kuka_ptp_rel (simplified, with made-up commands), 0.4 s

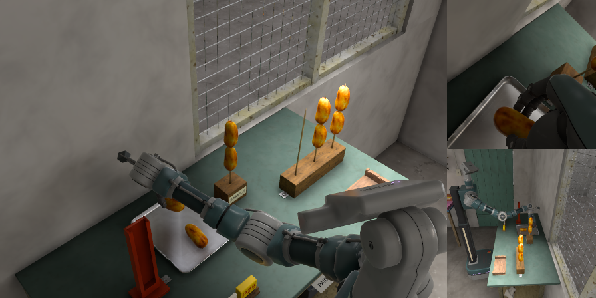R joints 55 8 -17 53 -15 -103 90, 691 -259 924, 6 8 -100, 2 -100 -8, 30, tips 15 25 124, 24 70 125, 7 69 125, -10 41 58, -21 41 52. Torso joints 744. Base. Camera 20 372 1930, 45 -59 -67, -80 -60 0

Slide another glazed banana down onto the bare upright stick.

PTP_REL {A1 6.78, A2 1.66, A3 -7.45, A4 -3.06, A5 -4.40, A6 -2.58, A7 -12.48}
GRIP(15.3)
SET_little({little_x -0.4, little_y 0.9, little_z -0.8})
